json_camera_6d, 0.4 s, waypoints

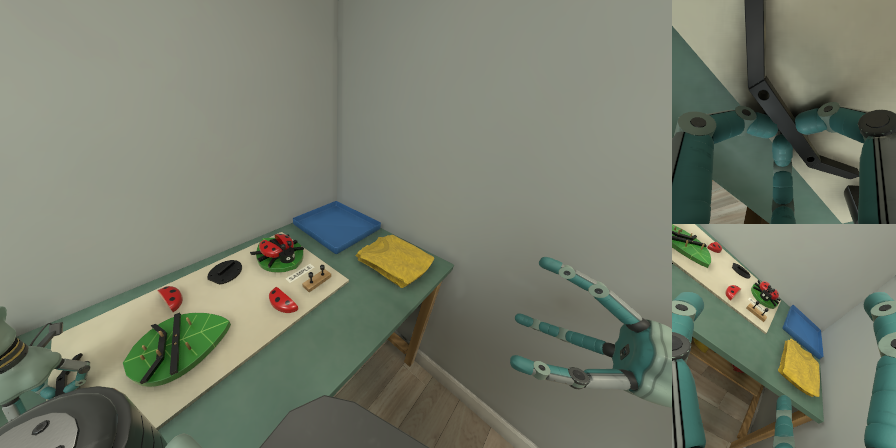R 294 137 335, -75 -24 62, 63 -55 55, 142, tips 0 -82 147, 71 41 147, -71 41 147. L -599 375 484, 0 85 53, 72 -36 59, 14, tips 0 19 132, 12 -8 131, -10 -7 132. Base. Camera 586, 0 -85 -53
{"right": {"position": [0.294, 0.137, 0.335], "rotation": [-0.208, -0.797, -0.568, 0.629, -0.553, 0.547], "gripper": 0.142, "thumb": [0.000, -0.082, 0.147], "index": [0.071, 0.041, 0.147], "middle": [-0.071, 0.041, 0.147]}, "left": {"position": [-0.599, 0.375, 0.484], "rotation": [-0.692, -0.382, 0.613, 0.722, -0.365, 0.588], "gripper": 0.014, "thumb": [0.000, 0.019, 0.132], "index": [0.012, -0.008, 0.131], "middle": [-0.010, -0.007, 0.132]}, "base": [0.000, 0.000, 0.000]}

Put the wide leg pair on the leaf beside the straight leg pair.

{"right": {"position": [0.294, 0.137, 0.335], "rotation": [-0.207, -0.796, -0.569, 0.629, -0.554, 0.546], "gripper": 0.142, "thumb": [0.000, -0.082, 0.147], "index": [0.071, 0.041, 0.147], "middle": [-0.071, 0.041, 0.147]}, "left": {"position": [-0.565, 0.336, 0.484], "rotation": [-0.661, -0.396, 0.637, 0.750, -0.348, 0.562], "gripper": 0.000, "thumb": [0.000, 0.015, 0.130], "index": [0.009, -0.006, 0.130], "middle": [-0.008, -0.003, 0.130]}, "base": [0.000, 0.000, 0.000]}
